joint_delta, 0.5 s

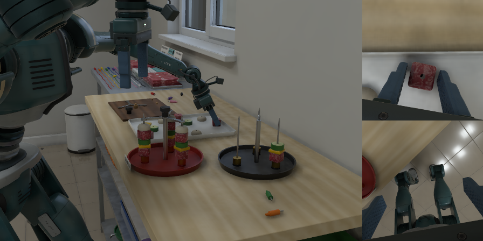R joints 116 29 -85 110 -62 98 -95, 346 -69 333, 0 0 -100, 0 -100 0, 110. L joints 53 84 -78 72 -87 38 2, 446 643 25, 44 12 -89, 26 -97 0, 44. Torso joints 386. Base. Camera 603 -874 499, -18 94 -30, 98 19 0

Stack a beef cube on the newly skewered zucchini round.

L500501500501500499500484 B500500500
